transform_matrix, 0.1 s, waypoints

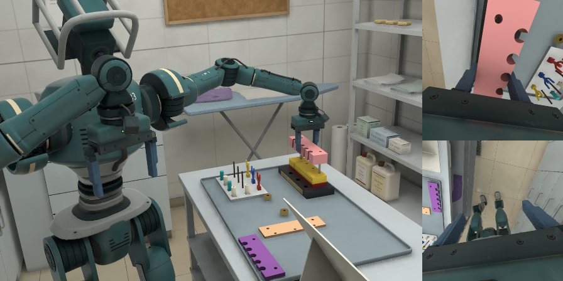R 396 -128 1229, 0 0 -100, 0 -100 0, 110. L 173 729 995, -4 -1 -100, -45 -89 3, 55. Base. Camera 1103 -498 1573, -72 60 -33, 66 75 -6
right matrix: 1.000 0.000 0.000 0.396 0.000 -1.000 0.001 -0.128 0.000 -0.001 -1.000 1.229; gripper: 0.110
left matrix: 0.894 -0.447 -0.037 0.173 -0.448 -0.894 -0.010 0.729 -0.029 0.026 -0.999 0.995; gripper: 0.055
base: 0.000 0.000 0.000

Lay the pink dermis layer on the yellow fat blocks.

right matrix: 1.000 0.000 0.000 0.396 0.000 -1.000 0.000 -0.128 0.000 0.000 -1.000 1.229
left matrix: 0.894 -0.448 -0.001 0.172 -0.448 -0.894 -0.002 0.729 0.000 0.002 -1.000 0.992; gripper: 0.046
base: 0.000 0.000 -0.001
